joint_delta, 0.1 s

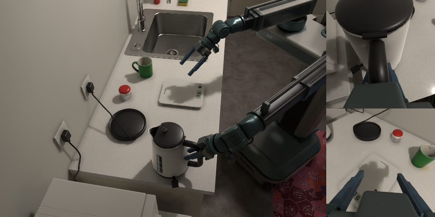R joints 11 0 33 0 -44 1, 649 -289 150, 70 -14 -70, -20 -98 0, 80. L joints 3 184 208 34 -72 -66, 928 92 128, 34 -51 -79, -83 -55 0, 24. Torso joints 738. Camera 1278 502 1038, -34 -55 -76, -83 56 -4

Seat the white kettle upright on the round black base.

R501500499501499498500 L507497497530507486476 T506
